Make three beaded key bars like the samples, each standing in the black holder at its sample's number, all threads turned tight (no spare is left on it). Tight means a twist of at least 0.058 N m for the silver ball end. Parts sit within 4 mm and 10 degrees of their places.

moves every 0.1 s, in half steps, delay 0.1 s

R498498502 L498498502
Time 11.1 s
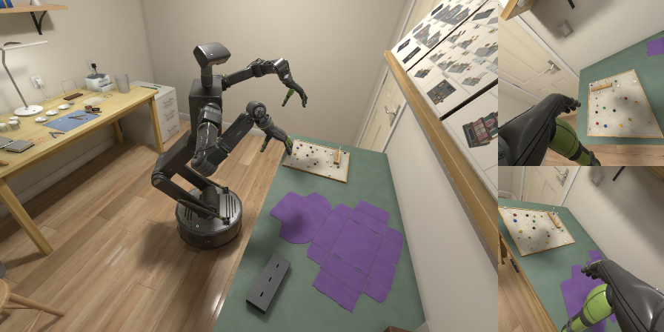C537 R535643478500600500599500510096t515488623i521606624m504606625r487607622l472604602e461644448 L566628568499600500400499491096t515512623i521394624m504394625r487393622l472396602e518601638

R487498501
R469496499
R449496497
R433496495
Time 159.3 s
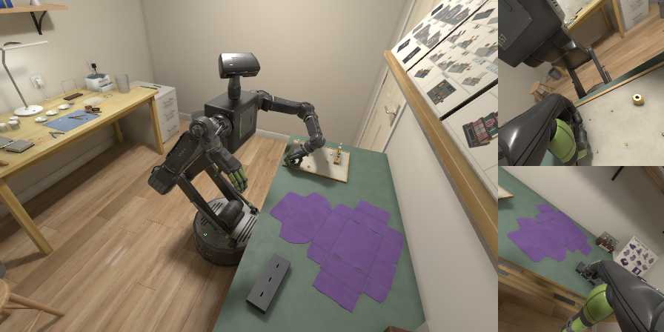C537 R488643420501600500590500456096t515488623i521606624m504606625r487607622l472604602e423655430 L570705532500600500599500484005t518470606i519444607m507457574r490460566l479461559e591647597

Li500504500
Li500501501
Lt500497499i499500500
Lt500495498i500501499m500500497r500500497l500500497
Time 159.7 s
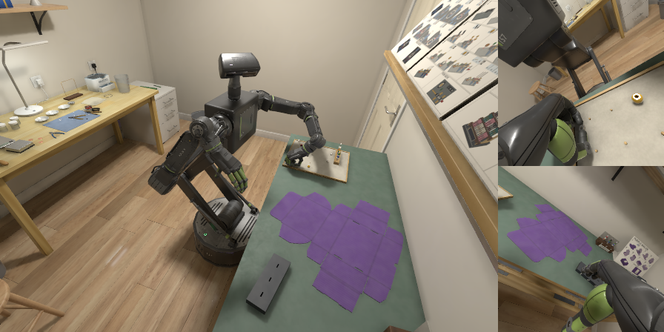C537 R488643420501600500590500456096t515488623i521606624m504606625r487607622l472604602e423655430 L571705532500600500599500484003t518470606i519446607m507457574r490460566l479461559e591647597

Ll501500497
Lt500497499i500503499m500500497r500500497
Lm500500497r500500497l501499498
Lm500500497l500500498
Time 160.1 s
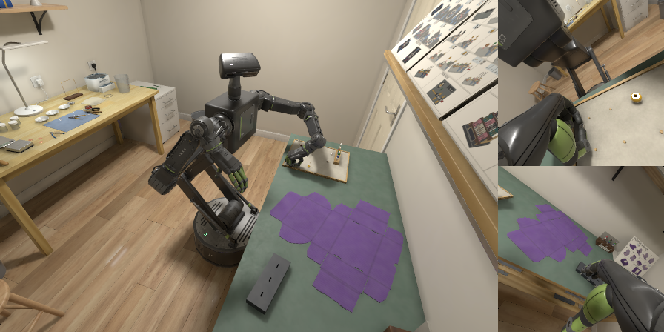C537 R488643420501600500590500456096t515488623i521606624m504606625r487607622l472604602e423655430 L571705532500600500599500484002t518467606i519444607m507457570r490460562l479461556e591647597

Lt500499499m500500497r500500497l500500498
Lm500500497l500500498
L498498502
L498490502m500499498r500499498l500499499
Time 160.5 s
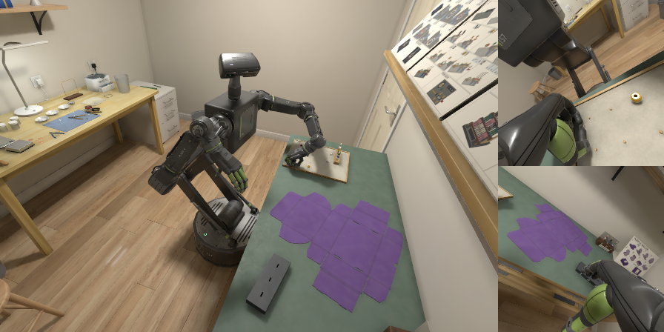C537 R488643420501600500590500456096t515488623i521606624m504606625r487607622l472604602e423655430 L571705532500600500599500484002t518468606i519445607m507457566r490460559l479460553e592647597

L501474504500498500500
L509456506500494500500i501504498l500499499
L528454514500480500500r500499499
L555466529500458500500e496478556
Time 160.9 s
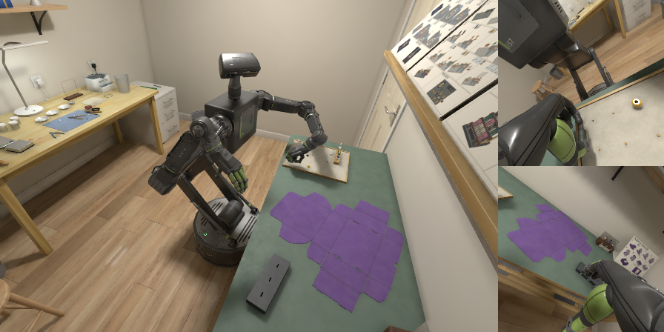C537 R488643420501600500590500456096t515488623i521606624m504606625r487607622l472604602e423655430 L573698533500600501600500490002t518468606i519445608m507456565r490459558l478459552e592644600

L577474540498442500500e492478572
L583478543498436500500e488482573
L581480542500436500500
L581476541500436500500
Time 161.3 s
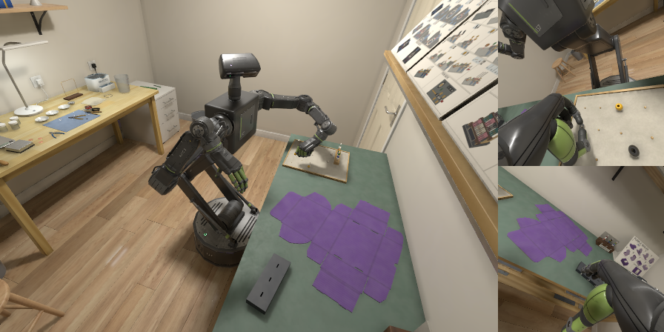C537 R489643420501600500590500456096t515488623i521606624m504606625r487607622l472604602e423655430 L593692542499600500592500540002t518468606i519445608m507456565r490458557l478459552e589640615

L581478541500438500500
L581478541500438500500
L581478541498436498500
L581478541500436498500e480482543
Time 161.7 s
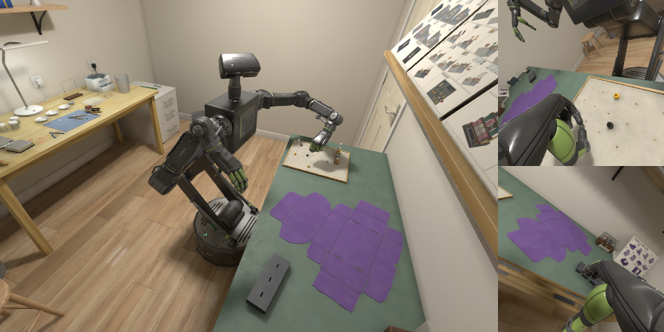C537 R489643420501600500590500456096t515488623i521606624m504606625r487607622l472604602e423656430 L608688549499600500567501574002t518468606i519445608m507456565r490458557l478459552e585639626

L581478541500438500500
L581478541500438500500
L581478541500436498500
L582476539500436498500
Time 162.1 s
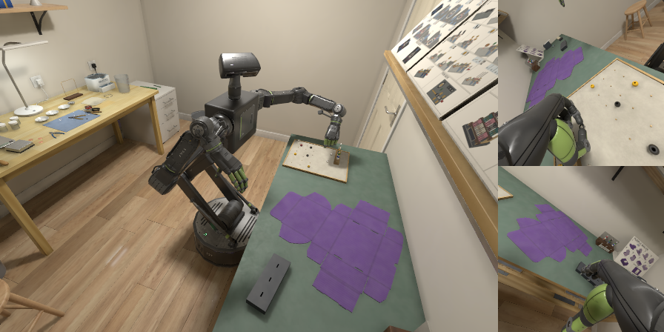C537 R489643421500600500590500456096t515488623i521606624m504606625r487607622l472604602e423655430 L628683559499600500521500598002t518468606i519445608m507456565r490458557l478459552e582636632

L582476539498438498500
L583478541498438498500e493484513
L574482537500442498500
L563490530500448498500
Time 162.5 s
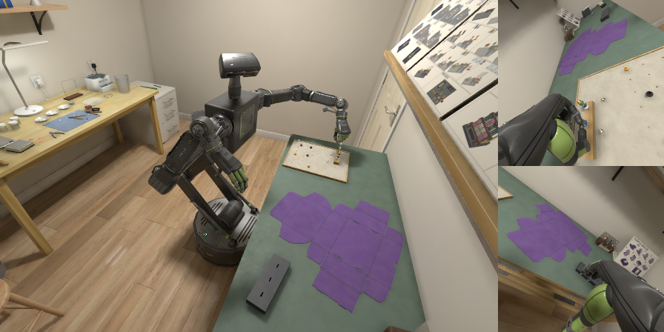C537 R489643421501600500590500456096t515488623i521606624m504606625r487607622l472604602e423655431 L643680566499600499481500598002t518468606i519445608m507456565r490458557l478459552e581633634

L543502520500464498500
L522512511500482500500
L507514504
hold
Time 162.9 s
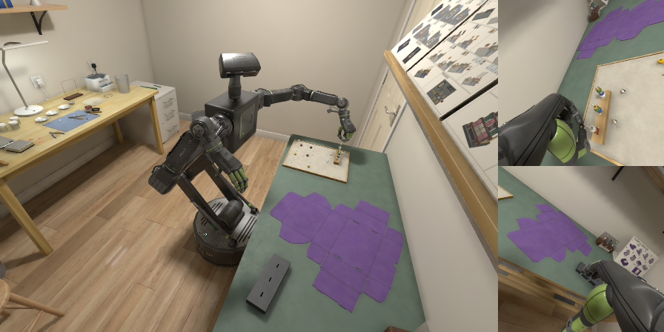C537 R489643421500600500590500456096t515488623i521606624m504606625r487607622l472604602e423655431 L650682569499600499464500593002t518468606i519445608m507456565r490458557l478459552e581634634

L498500500500502498500
hold
hold
hold
L501508494
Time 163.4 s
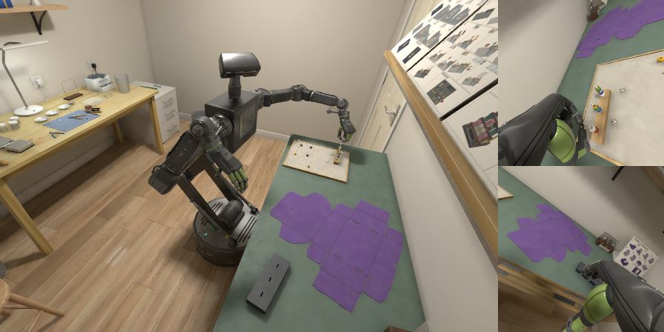C537 R489643421500600500590500456096t515488623i521606624m504606625r487607622l472604602e423655431 L650682569500600500465500594002t518468606i519445608m507456565r490458557l478459552e581634634

L502516490
L500518492
L500514498
L500510500
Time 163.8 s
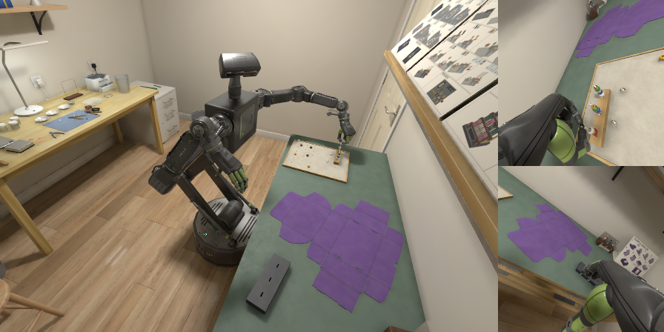C537 R489643420500600500590500456096t515488623i521606624m504606625r487607622l472604602e423655431 L650686567500600500465500594002t518468606i519445608m507456565r490458557l478459552e582635633

hold
hold
hold
L498508502
L500520502
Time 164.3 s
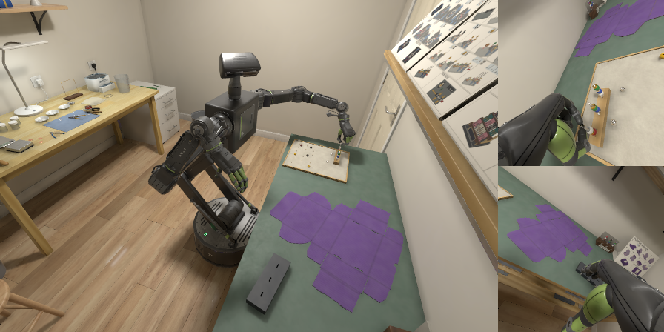C537 R489643421500600500590500456096t515488623i521606624m504606625r487607622l472604602e423655431 L650687567500600500465500594002t518468606i519445608m507456565r490458557l478459552e582636633

L500524502t499499499i501505497
L500518500
hold
hold
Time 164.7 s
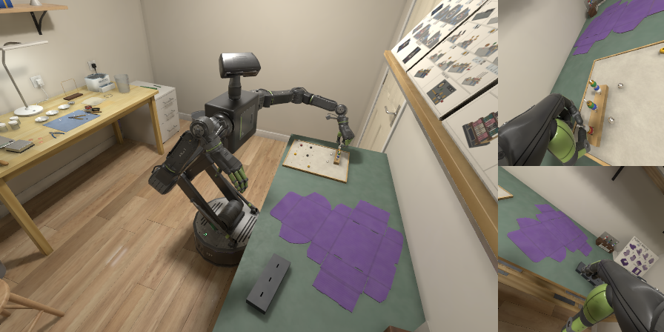C537 R489643421500600500590500456096t515488623i521606624m504606625r487607622l472604602e423655431 L650691567500600500465500594002t517468607i519445607m507456565r490458557l478459552e582637633

hold
Li500502499
Lt501500500i500501500
Lt500502500i500498500
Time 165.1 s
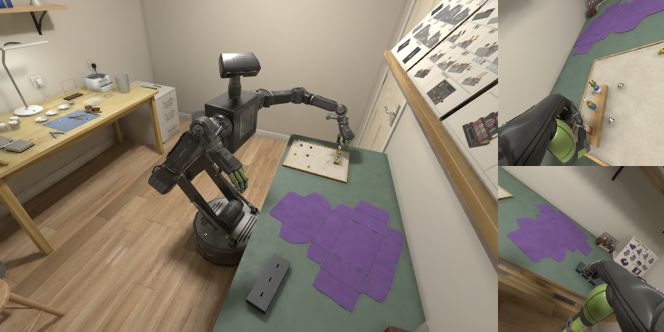C537 R489643421500600500590500456096t515488623i521606624m504606625r487607622l472604602e423655431 L650691567500600500465500594003t518468607i519445608m507456565r490458557l478459552e582637633

Lt500505500i500496500
Lt499506500i499490500m500500502r500500502l500500502
Lt500502500m500501505r500502503l500500503
Li499494500m500501507r500501506l500501503
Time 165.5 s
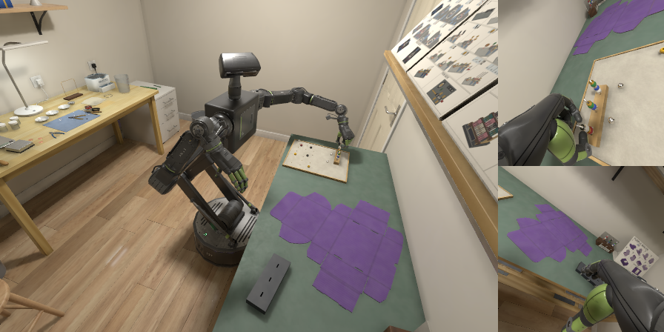C537 R489643421500600500590500456096t515488623i521606624m504606625r487607622l472604602e423655431 L650691567500600500465500594012t517473607i518437607m507456567r490459559l478459554e582637633

Lm499500506l500500503
L498488502r500500504l500500502
L498468502m500500502l500500502
L500448500r500500502
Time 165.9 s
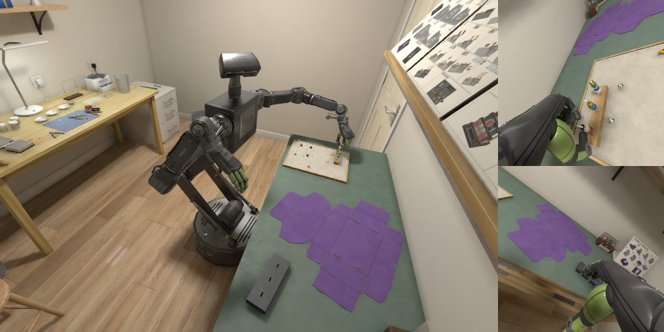C537 R489643421500600500590500456096t515488623i521606624m504606625r487607622l472604602e423655431 L650688567500600500465500594012t518472607i518434607m506456573r490460565l478460557e582636633

L500438500m500500501l501501502e502472500
L500444500
L498460502
L498476502
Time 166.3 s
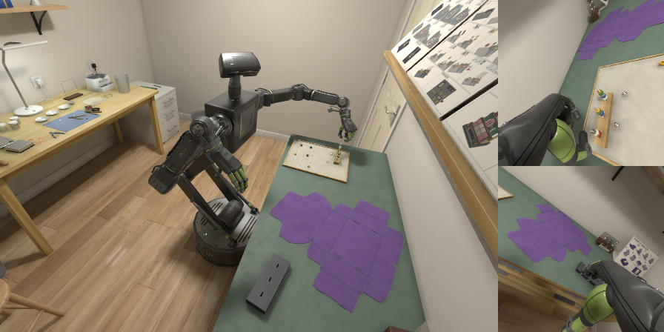C537 R489643420500600500590500456096t515488623i521606624m504606625r487607622l472604602e423655431 L650676567500600500465500594012t518472607i518434607m506456574r490460566l479461559e582632633

L500488502
hold
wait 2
Lt500500501i499499502m500500501
Lt501506509i499491511m499499512
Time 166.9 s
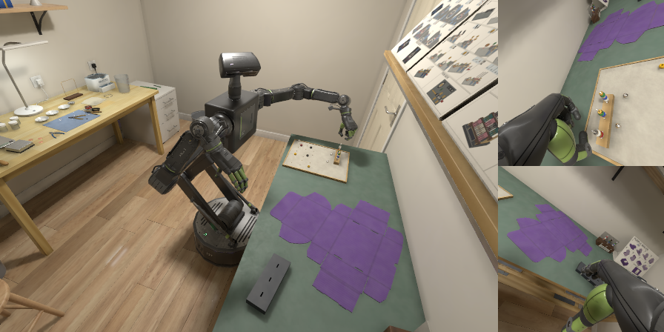C537 R489643421500600500590500456096t515488623i521606624m504606625r487607622l472604602e423655431 L650676567500600500465500594012t518472607i518434608m506456574r490460566l479461559e582631633

Lt501520517i499477517m499486535
Lt501532515i502468513m498463546
Lt499530507i505473504m501443535
Lt497518500i505486499m501458514
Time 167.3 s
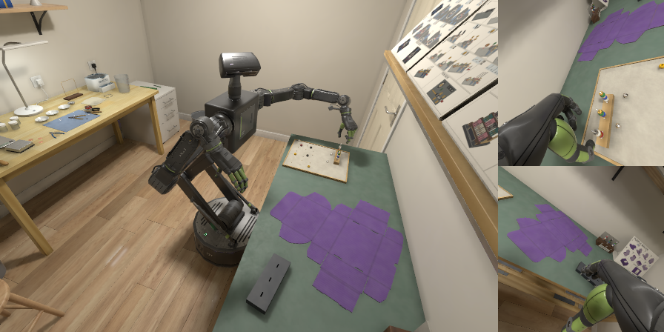C537 R489643421500600500590500456096t515488623i521606624m504606625r487607622l472604602e423655431 L650676567500600500465500594066t519499625i518403626m505432619r490460566l479461559e582631633

Lt497509498i505495499m502473501
hold
hold
hold
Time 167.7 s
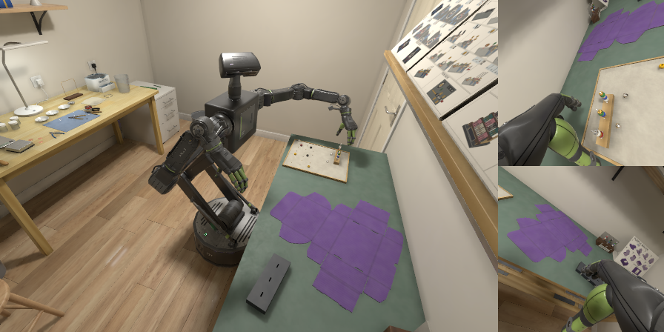C537 R489643421500600500590500456096t515488623i521606624m504606625r487607622l472604602e423655431 L650676567500600500465500594096t515512623i524394624m506394625r490460566l479461559e582631633

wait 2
L493488503t500488501i500510501m500508500
L487480503t500483501i500516501m500513500
L478486507i500514500m500513500
L469498512t499488500i500512500m500513500
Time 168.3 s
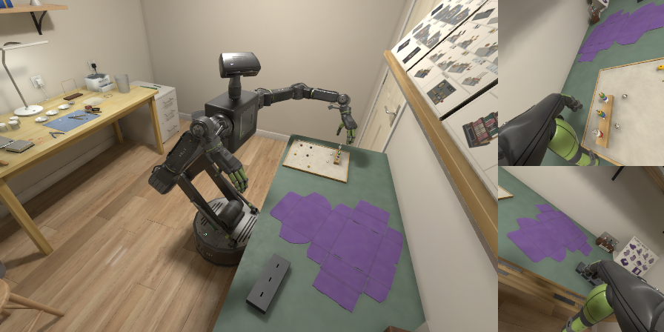C537 R489643420500600500590500456096t515488623i521606624m504606625r487607622l472604602e423655431 L647673568500600500465500594074t516497624i524409625m506406625r490460566l479461559e580631635

L462506512t499485500i500513500m500512500
L459508511t500486500i500513500m500512500
L460510514t500488500i500512500m500512500
L460510514t500491500i500512500m500512500
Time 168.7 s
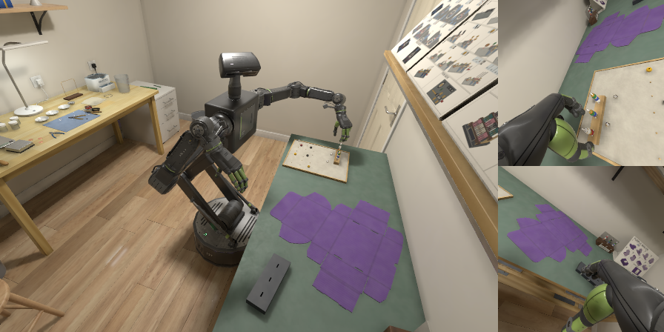C537 R489643421500600500590500456096t515488623i521606624m504606625r487607622l472604602e423655431 L640675570500600500465500594046t515483624i524424625m506420625r490460566l479461559e575632642

L461510512t500491500i500505500m500512500
L461510512t500498500i500505500m500505500
L460510514t500497500i500503500m500505500
L460510514t500499500i500501500m500501500
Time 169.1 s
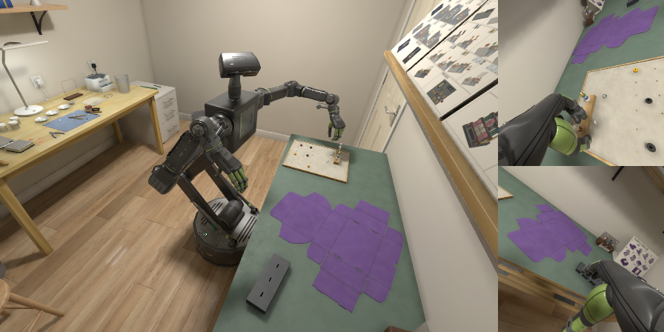C537 R488643421500600500590500456096t515488623i521606624m504606625r487607622l472604602e423655431 L631678573500600500465500594027t515475624i524433625m506432625r490460566l479461559e570632648

L458510513t501494499i499502499m500503499r500500498l500500499
L459510511t500499500i500501500m500501500r499500500l500500501
L461510512t500495499i500503500m500502500r500500499l500500499
L462510512t500499500i500499500m500500501r500500501l500500501
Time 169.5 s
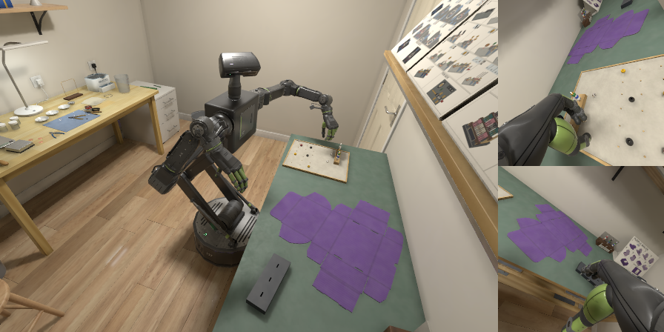C537 R488643421500600500590500456096t515488623i521606624m504606625r487607622l472604602e423655431 L622680576500600500465500594021t515471624i524435625m506434625r490460565l479461559e564633654

L462512512t500501500i500499500
L461512512
L461512512
L464512513
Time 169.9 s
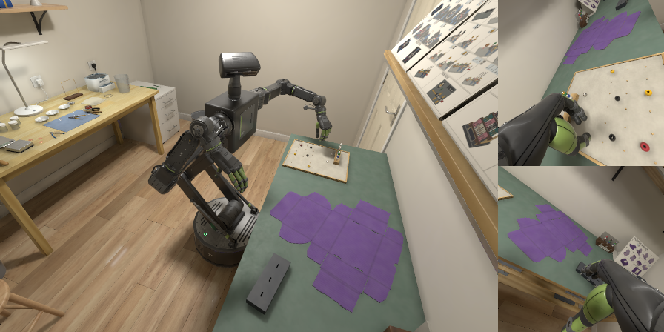C537 R488643421500600500590500456096t515488623i521606624m504606625r487607622l472604602e423655431 L614682578500600499465500594022t515472624i524434625m506434626r490460566l479461560e557633659

L469518510
L476522507
L487524505
L495522503
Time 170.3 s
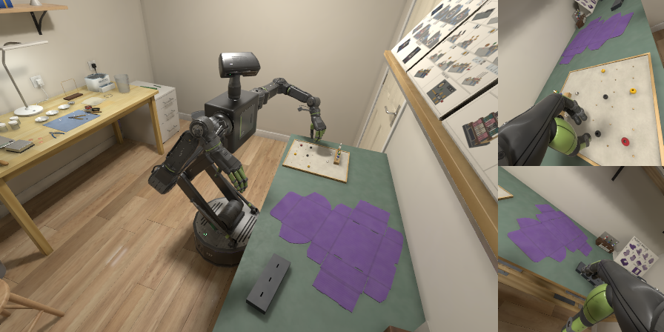C537 R488643421501600500590500456096t515488623i521606624m504606625r487607622l472604602e423655431 L608686580500600499465500594023t515472624i524434625m506434626r490460566l479461560e553633661

L498516500
hold
hold
hold
